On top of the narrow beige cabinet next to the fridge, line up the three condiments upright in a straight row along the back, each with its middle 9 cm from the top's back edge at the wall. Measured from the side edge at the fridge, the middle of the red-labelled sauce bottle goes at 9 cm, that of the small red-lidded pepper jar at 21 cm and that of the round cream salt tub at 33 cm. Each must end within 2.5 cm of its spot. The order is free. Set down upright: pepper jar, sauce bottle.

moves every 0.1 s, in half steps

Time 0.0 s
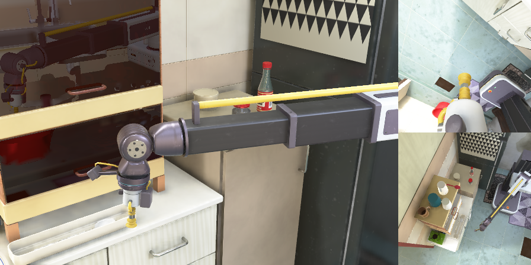C523 R472650471493600494507506600040e500602481

hold
R503498508498504502500
R510494519499508506500
R518490536495516511500
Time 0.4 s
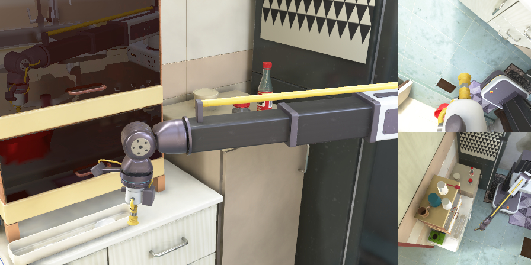C523 R473650473491599494510507599040e502601482

R526484551494522517500
R531480563492528521500
R534478569490530521500
R534478571488532521500
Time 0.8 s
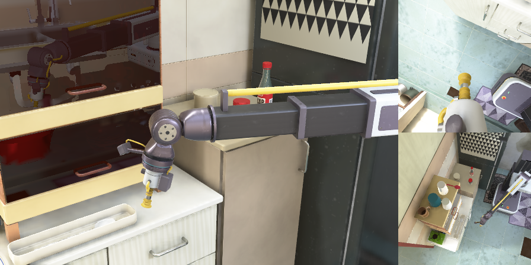C523 R479646485477597491526515595040e515599495

R536478570489532523500
R536478570491532523500
R536476570489530523500
R535476573488530521500
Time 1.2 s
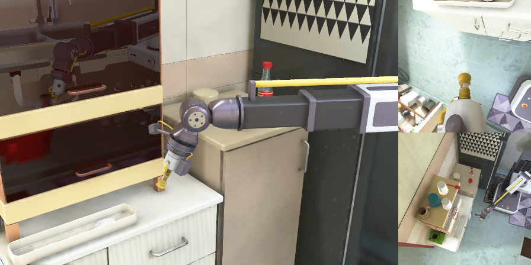C523 R487641502457590491545530584040e531598508

R537476572488530521500
R537476574488532521500
R539474580486534520500
R542470584486534516500
